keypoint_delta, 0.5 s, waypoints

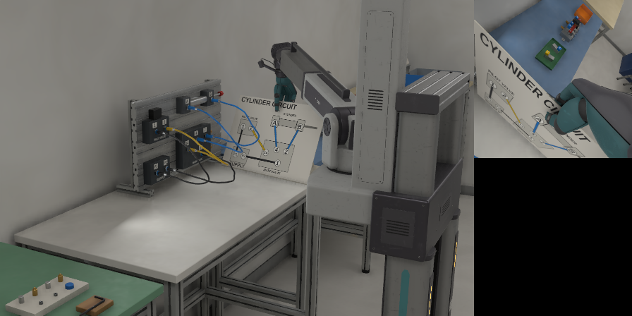R 165 562 2742, -25 89 -39, 46 46 76, 0, tips 16 43 121, 21 55 121, 4 53 123, -13 52 119, -28 52 106. Base. Camera 809, 0 27 96, 100 0 0

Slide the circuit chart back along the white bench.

R555464470500499499501499499t505533480i499480491m501489494r501496498l500507501 B500500500
